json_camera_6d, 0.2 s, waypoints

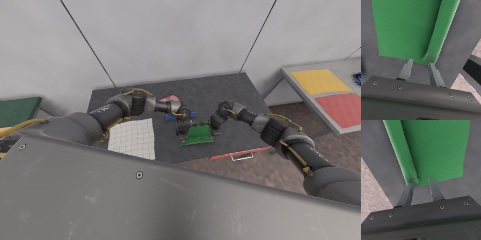R 211 96 840, 0 50 86, -14 -85 50, 40. L 15 120 827, -1 50 86, 15 86 -50, 40. Base. Head 12 60. Camera 1624, 0 -50 -87
{"right": {"position": [0.211, 0.096, 0.840], "rotation": [-0.990, 0.123, -0.074, -0.144, -0.855, 0.499], "gripper": 0.040}, "left": {"position": [0.015, 0.120, 0.827], "rotation": [0.989, -0.123, 0.077, 0.145, 0.855, -0.497], "gripper": 0.040}, "base": [0.000, 0.000, 0.000], "head": [0.210, 1.048]}

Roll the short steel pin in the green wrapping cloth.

{"right": {"position": [0.211, 0.094, 0.841], "rotation": [-0.990, 0.123, -0.074, -0.144, -0.856, 0.497], "gripper": 0.040}, "left": {"position": [0.015, 0.117, 0.829], "rotation": [0.989, -0.124, 0.077, 0.146, 0.855, -0.497], "gripper": 0.040}, "base": [0.000, 0.000, 0.000], "head": [0.210, 1.048]}
